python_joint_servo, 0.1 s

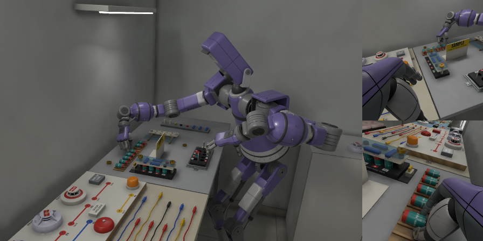R joints 80 39 -34 53 91 -84 -45, 571 -272 840, -29 23 -93, 64 77 -1, 12, tips 15 29 125, 15 68 125, 7 44 74, -10 41 66. L joints 112 96 -70 115 130 -73 -14, 361 297 1062, -27 -32 -91, -76 65 0, 96, tips 15 12 123, 21 -106 124, 4 -106 125, -13 -107 122. Torso joints 399. Base. Camera 1012 1175 1582, -43 -83 -35, -90 44 5
right.servo_j([1.394, 0.680, -0.593, 0.926, 1.583, -1.475, -0.789])
right.gripper.move(0.012)
right.move_thumb(0.015, 0.029, 0.125)
right.move_index(0.015, 0.068, 0.125)
right.move_middle(0.007, 0.044, 0.074)
right.move_ring(-0.010, 0.041, 0.066)
left.servo_j([1.950, 1.675, -1.222, 2.006, 2.264, -1.272, -0.240])
left.gripper.move(0.096)
left.move_thumb(0.015, 0.012, 0.123)
left.move_index(0.021, -0.106, 0.124)
left.move_middle(0.004, -0.106, 0.125)
left.move_ring(-0.013, -0.107, 0.122)
torso.move(0.399)
base.move(0.000, 0.000, 0.000)

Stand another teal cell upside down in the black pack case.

right.servo_j([1.396, 0.683, -0.592, 0.934, 1.583, -1.479, -0.780])
right.gripper.move(0.000)
right.move_thumb(0.015, 0.035, 0.123)
right.move_index(0.016, 0.060, 0.123)
right.move_middle(0.007, 0.043, 0.071)
right.move_ring(-0.010, 0.041, 0.064)
